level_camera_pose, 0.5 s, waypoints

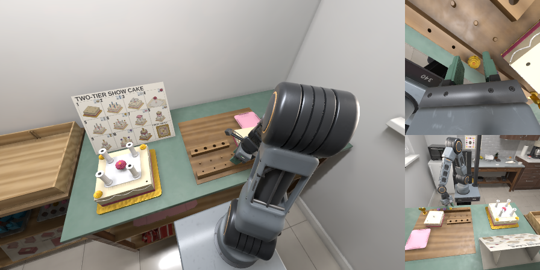R 154 601 397, -31 94 15, 45 1 89, 40. Base. Camera 683, 0 75 66, 100 0 0
R539650349469594515545501589040 B500500500

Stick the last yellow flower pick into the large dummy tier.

R539655349469594515546500589040
